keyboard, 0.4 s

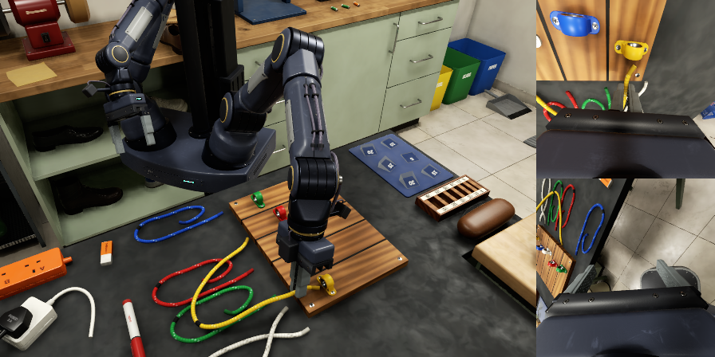R -352 602 872, 21 80 -56, -83 44 33, 110. L 48 649 463, -9 96 -28, 52 -19 -83, 6. Camera 1558, -1 64 77, 100 1 0

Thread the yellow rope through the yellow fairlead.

L> d10 f7 w5 i2 q7 l4 x6
